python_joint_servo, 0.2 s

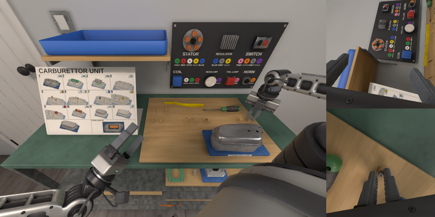R joints 87 108 -101 84 -87 76 54, 225 -642 40, 0 1 -100, -98 -21 0, 11. L joints 78 23 -127 114 -84 -57 -136, 344 -101 155, 30 -91 30, 32 -20 -93, 110. Torso joints 405. Base. Head -33 40. Camera 111 -46 448, 64 -42 -64, -54 -84 0
right.servo_j([1.511, 1.877, -1.768, 1.465, -1.520, 1.324, 0.941])
right.gripper.move(0.011)
left.servo_j([1.368, 0.407, -2.215, 1.995, -1.471, -0.999, -2.371])
left.gripper.move(0.110)
torso.move(0.405)
base.move(0.000, 0.000, 0.000)
head.move(-0.575, 0.698)

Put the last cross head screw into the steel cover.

right.servo_j([1.510, 1.875, -1.774, 1.463, -1.519, 1.317, 0.941])
right.gripper.move(0.009)
left.servo_j([1.369, 0.406, -2.214, 1.995, -1.469, -0.998, -2.371])
